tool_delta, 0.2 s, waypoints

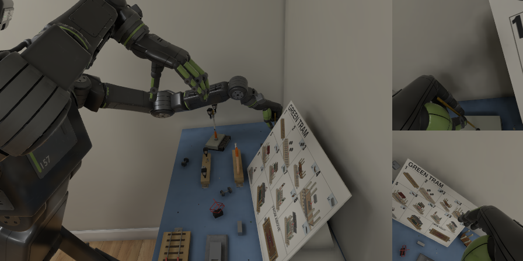R -70 212 545, 0 100 0, 99 0 -14, 96, tips 15 -12 123, 21 106 124, 4 106 125, -13 107 122, -28 104 102. L 223 521 863, 13 99 -10, -92 8 -38, 0, tips 15 -40 124, 16 -54 126, 6 -44 69, -10 -41 60, -22 -40 55. Base. Camera 635, -7 49 87, 99 14 0

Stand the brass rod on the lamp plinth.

R500500500500500500500t500500500 L499501501500501501500t501494498i501506498m500500500r500500501l501500501 B500500500
